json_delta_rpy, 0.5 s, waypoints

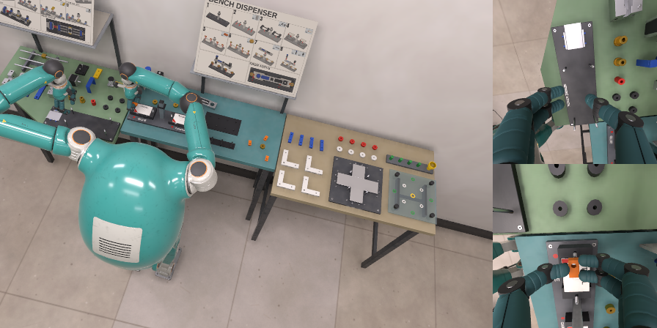R 464 181 860, 2 -1 -100, 100 2 1, 11, tips 0 -15 129, 12 13 130, -12 12 130. L 314 406 948, 1 0 -100, 98 -18 1, 30, tips 0 24 146, 12 -23 146, -12 -23 146. Base. Camera -600 -367 2462, 49 -1 -87, 21 -97 13

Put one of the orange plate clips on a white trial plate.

{"right": {"position": {"x": 1.2, "y": 1.7, "z": -1.0}, "rotation": {"roll": 0.2, "pitch": 0.0, "yaw": 0.9}, "grip": 0.06, "thumb": {"thumb_x": 0.0, "thumb_y": 2.0, "thumb_z": -0.9}, "index": {"index_x": 0.0, "index_y": -1.9, "index_z": -0.7}, "middle": {"middle_x": 0.0, "middle_y": -1.0, "middle_z": -0.3}}, "left": {"position": {"x": -0.1, "y": -0.3, "z": 0.2}, "thumb": {"thumb_x": 0.0, "thumb_y": -0.1, "thumb_z": 0.0}, "index": {"index_x": 0.0, "index_y": 0.0, "index_z": -0.5}, "middle": {"middle_x": 0.0, "middle_y": 0.0, "middle_z": -0.5}}, "base": {"forward": 0.0, "left": 0.1, "turn_left": 0.0}}
